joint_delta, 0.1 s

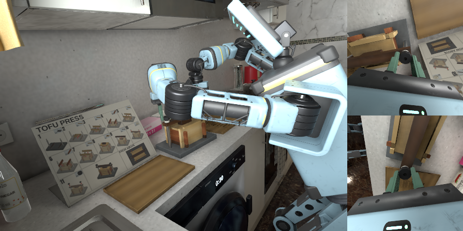R joints 153 17 -117 90 -54 78 139, 502 -74 178, -1 0 -100, 98 19 0, 30. L joints 128 24 -84 76 98 -103 -170, 573 139 178, 0 0 -100, 68 73 0, 31. Torso joints 414. Base. Camera 70 908 459, 49 -82 -29, -87 -48 -11

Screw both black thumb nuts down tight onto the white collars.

R501500500500501501502470 L500502501503500500497515 B500500500
